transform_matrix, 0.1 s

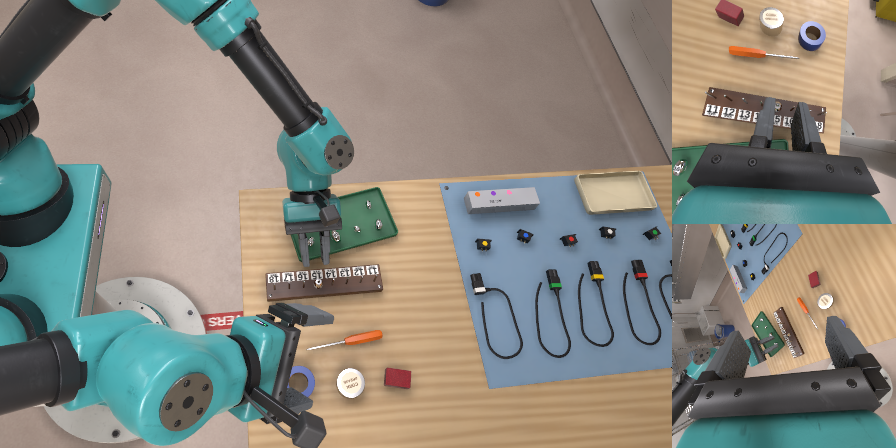R 555 -254 304, 70 21 -69, -25 -82 -51, 94. L 588 -42 99, 7 -76 -64, -100 -7 -2, 23. Camera 530 -365 891, 11 43 -89, 99 -7 9
right matrix: 0.672 -0.254 0.696 0.555 -0.528 -0.823 0.209 -0.254 0.519 -0.508 -0.687 0.304; gripper: 0.094
left matrix: 0.035 -0.997 0.066 0.588 -0.640 -0.073 -0.765 -0.042 0.768 -0.015 -0.641 0.099; gripper: 0.023

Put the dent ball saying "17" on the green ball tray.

right matrix: 0.672 -0.254 0.696 0.554 -0.528 -0.823 0.210 -0.254 0.519 -0.509 -0.687 0.304
left matrix: 0.026 -0.999 0.040 0.595 -0.628 -0.047 -0.777 -0.056 0.778 -0.005 -0.628 0.088
